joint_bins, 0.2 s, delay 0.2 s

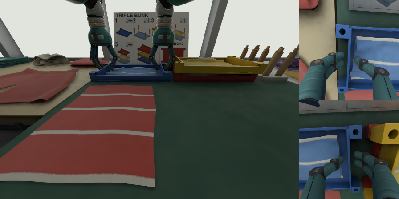R joints 110 25 -74 39 -91 87 -53, 657 -55 31, 0 0 -100, 1 -100 0, 23, tips 0 -21 145, 12 19 147, -12 20 147. L joints 106 46 -79 55 -87 84 -58, 657 199 31, 0 0 -100, 0 -100 0, 24, tips 0 21 146, 12 -20 147, -12 -20 147. Torso joints 399. Base. Head 0 32. Camera 187 0 147, 85 0 -53, 0 -100 0

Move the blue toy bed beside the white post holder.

128 128 128 128 128 128 128 24 128 129 128 128 127 128 128 127 128 128 128 128 128 128 128 128 23 128 126 128 128 130 128 128 130 128 128 128 128 128 128 128
